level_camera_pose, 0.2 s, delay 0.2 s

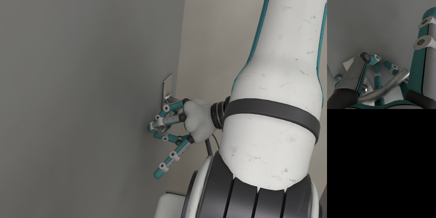R 24 640 747, -86 48 20, -48 -88 5, 13, tips 0 -14 147, 112 -36 130, 8 12 147, -15 0 144, -112 -36 130. Camera 1621, 4 61 79, 100 -6 0
R506660437414548520452412505013t500500500i500500500m500500500r500500500l500500500

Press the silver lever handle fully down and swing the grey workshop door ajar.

R515657430418553521448415512042t500485500i501500499m510513500r494523502l499500499
